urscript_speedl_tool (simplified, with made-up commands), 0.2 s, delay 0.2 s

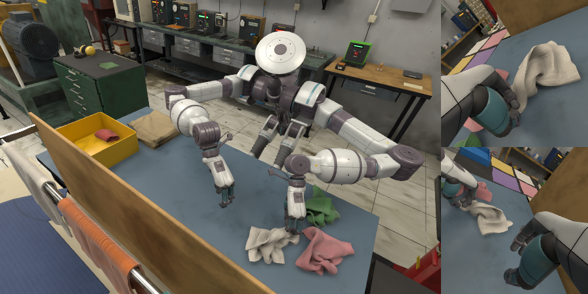R 42 690 589, 1 100 -1, 42 -1 -91, 40, tips 22 28 153, 30 88 155, 6 88 154. L 320 805 547, 1 100 -5, -5 5 100, 6, tips 23 -50 148, 30 -73 152, 6 -80 152. Base. Camera 825, 3 61 79, 100 -5 0

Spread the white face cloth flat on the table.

right: speedl(in_tool([0.000, 0.000, 0.000, 0.00, 0.00, 0.00]), a=5)
right: rq_move(169)
right: set_thumb([0.000, 0.000, 0.000])
right: set_index([0.000, 0.000, 0.000])
right: set_middle([0.000, 0.000, 0.000])
left: speedl(in_tool([0.004, -0.006, 0.002, 0.04, 0.03, 0.00]), a=5)
left: rq_move(255)
left: set_thumb([-0.005, 0.002, 0.009])
left: set_index([0.000, 0.011, 0.002])
left: set_middle([0.000, 0.017, -0.001])
set_base([0.000, 0.000, 0.00])
